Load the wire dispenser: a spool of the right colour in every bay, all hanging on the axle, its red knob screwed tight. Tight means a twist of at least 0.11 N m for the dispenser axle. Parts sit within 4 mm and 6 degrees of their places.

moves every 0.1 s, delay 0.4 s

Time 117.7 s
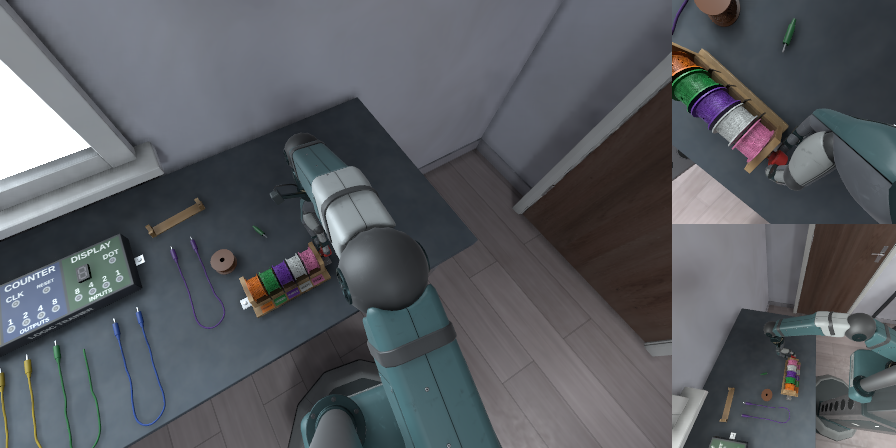C563 R493671318541539418476592532011t518528624i516564625m507544563e513590277 E572563

R501498499510499505500t500495500i500504500
R502495498520499508500t499493500i500507500m500499505
R502494497529499512500t498495500m500499506
R502493495537499515500m500500507
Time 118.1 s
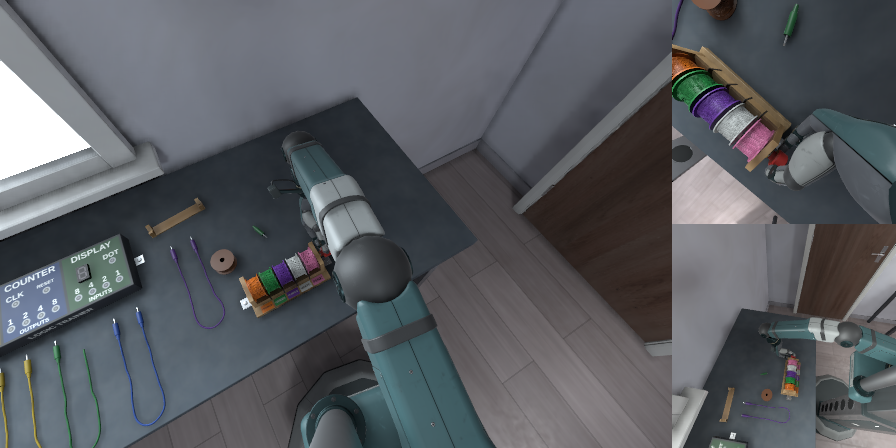C563 R493671318542535416478594528014t518526624i516566625m507545563e512595279 E572563

R502494494542499517500t498500500m500500506
R503495493544500517500m500500505
R503497492544501517500
R503498492543502517500m500500502
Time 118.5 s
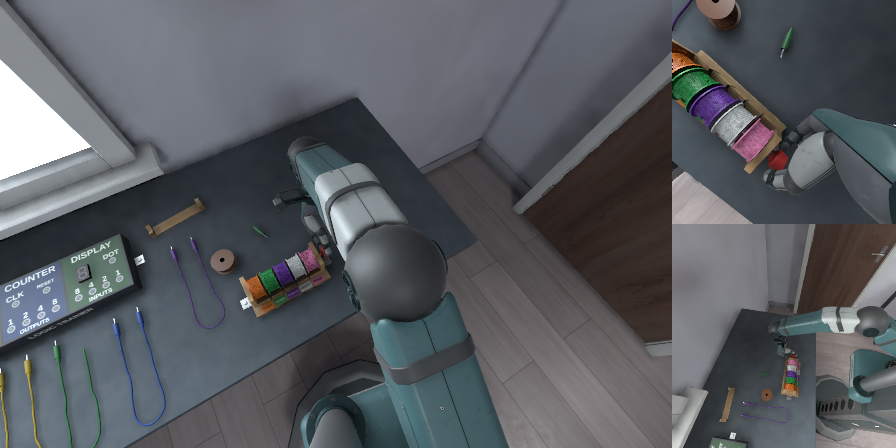C563 R494671318535568436464573558023t516520624i516573625m507544569e517566268 E572563

R503500492541503518500
R503501493539503518500
R503503493538503518500
R503504494537503518500
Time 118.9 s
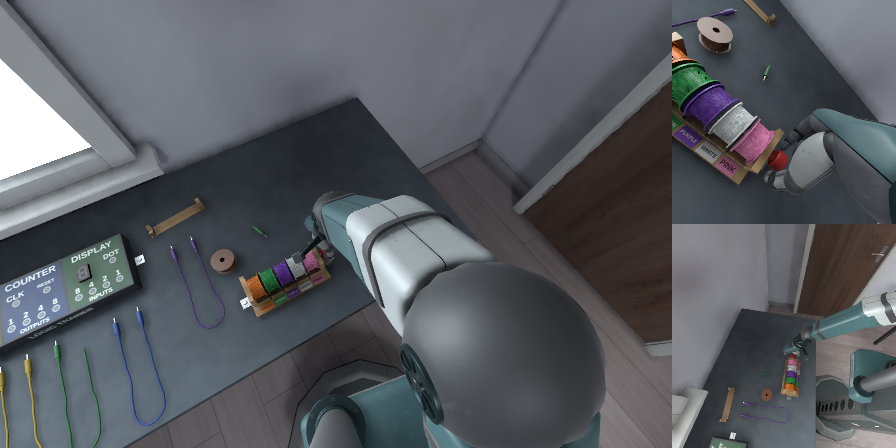C563 R494671318516597482454524586023t515521624i516573625m507543573e523548253 E572563

R503505494536503519500t500508500i499493500
R503506495534502519500t500503500i500498500
R502506496530501517500t500500501
R501506497521501512500t500498500i500495500
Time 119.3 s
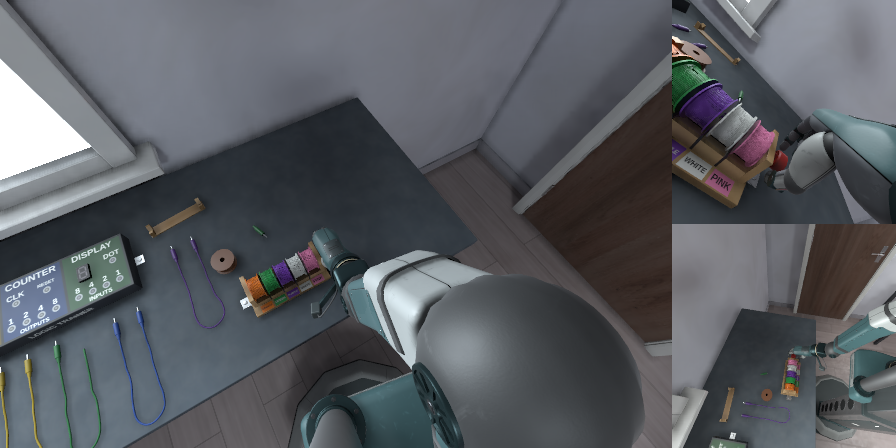C563 R494670317488590541461458582023t515521624i516573625m507543574e523549254 E572563

R501505498512500507500t500499500i500496500
R501503500506500503500i499496500
R500501501501500500500t500502500i500497500
R500500501495500497500t501511498i501491498m500500499
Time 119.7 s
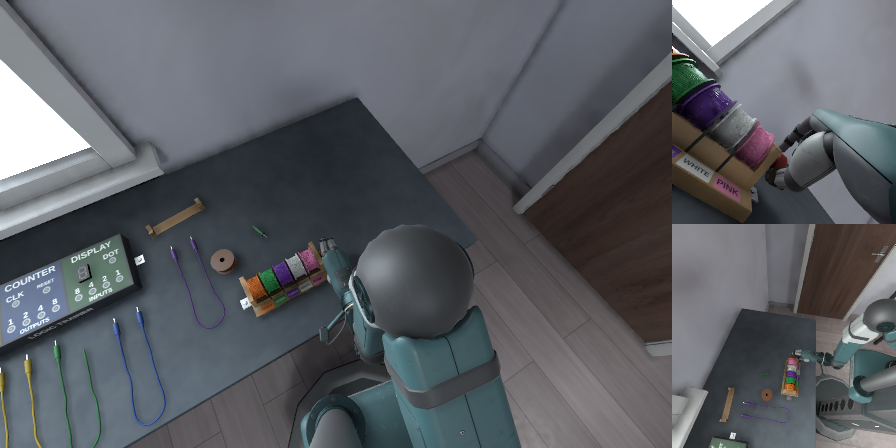C563 R494670316472563573477422558019t515523625i515570625m507543574e516571270 E572563

R499499501488500493500t500505500i500496500m499500500
R498497503478499488500t500501500i500498500
R497496505469499483500t501509498i502489497m500500499
R498496505465498481500t502519495i504480493m500500497
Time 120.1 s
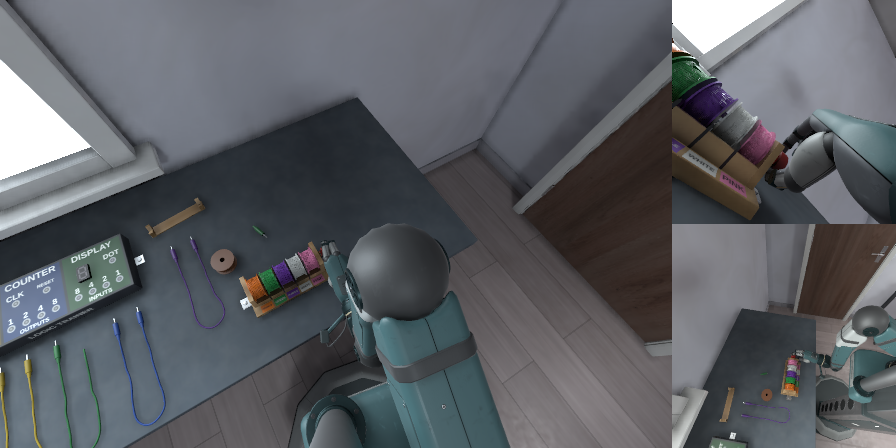C563 R494671317471561574478421556014t515525624i515565625m507543574e516573272 E572563

R498496504463497481500t502525492i504477491
R498496504462497481500m500500497
R497497505461497482500t502525491i503478491m500500497
R497498505461497483500t502525492m500500497
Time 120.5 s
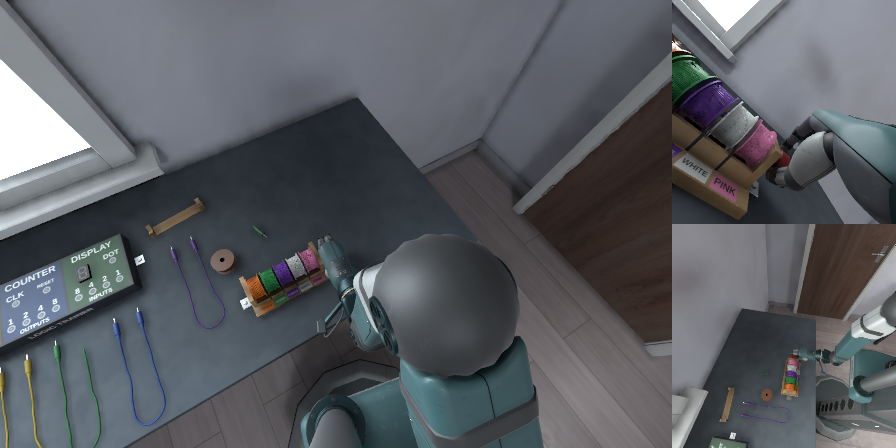C563 R494671318486588545463453580012t515526624i516562625m506543573e522551256 E572563

R497498506458497482500m500500497
R496499506456498482500i499477491m500500497
R495501506456499483500
R496502506457500483500t500523492i501476490m500500497
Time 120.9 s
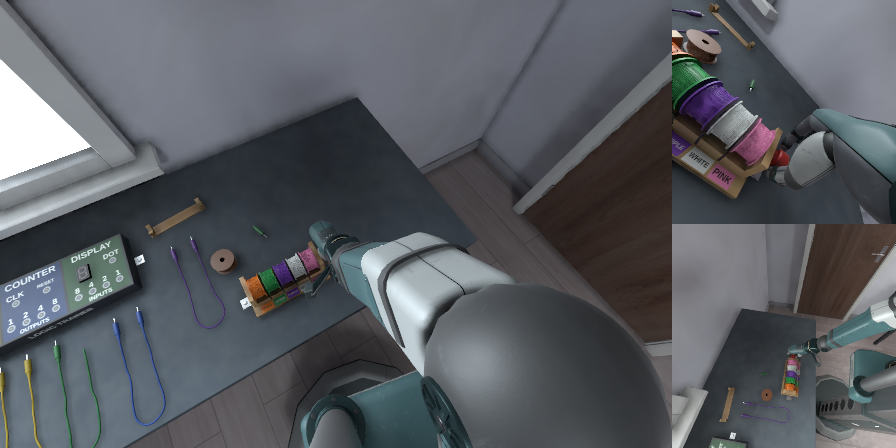C563 R494671318510599494454510588010t517527624i520562625m506544569e524545249 E572563

R498503507460500484500t502521493i504478491
R498503506463501485500t501517495i502480493m500501498
R497503504472501488500t499515495i498481493m500501498
R499502503482501492500t500513496i502482494
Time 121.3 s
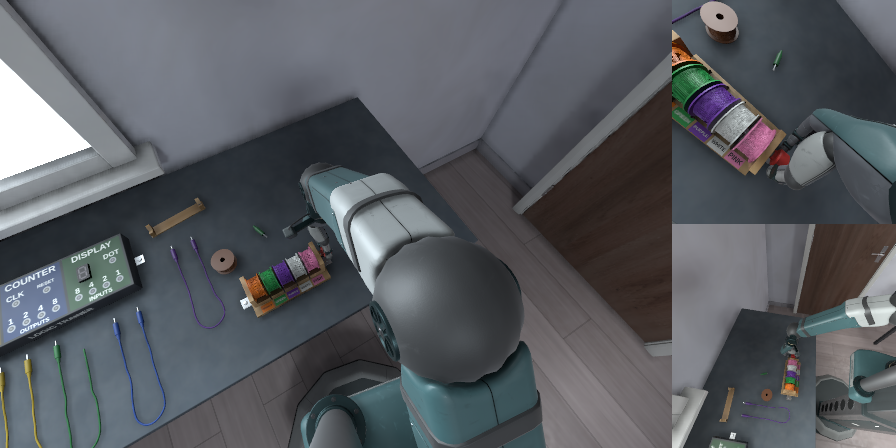C563 R494671318533572440463569562010t516529624i516564626m506544565e518563266 E572563

R500501503491501496500t501507498i502490497m500501500
Rt501500500i501499500m500499501
Rt501497500i501501500
Rt500495500i500502500
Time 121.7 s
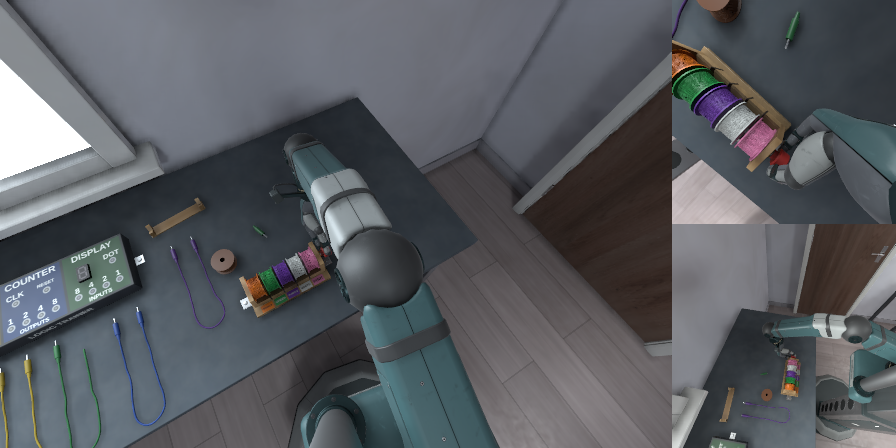C563 R494671318542537417477593530011t516529624i515565626m506545563e513591278 E572563

R500502500499500500500t499491500i500506499m500500503
Rt499494500i500506499m500500506
Ri500504499m500500506
Rt499499500m500500506
